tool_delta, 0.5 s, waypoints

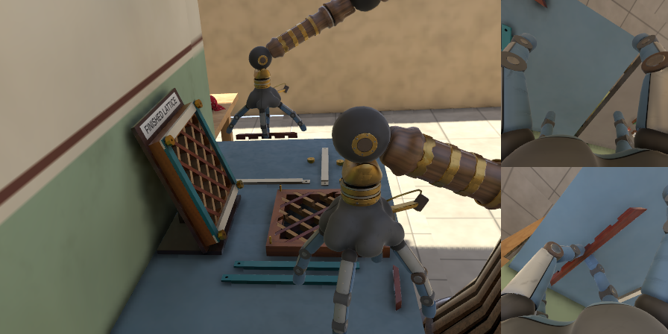R 1 644 1686, 0 100 0, -14 0 -99, 6, tips 0 -13 178, 140 0 161, 0 13 178, -141 0 160. L 136 543 642, 0 100 0, 89 0 -46, 195, tips 0 110 179, 110 0 179, 0 -110 179, -110 0 179. Base. Camera 713, -4 42 91, 100 9 0

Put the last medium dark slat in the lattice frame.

R553649478500501473494t500513492i502500499m500480487r498500498 L500500500 B500500500
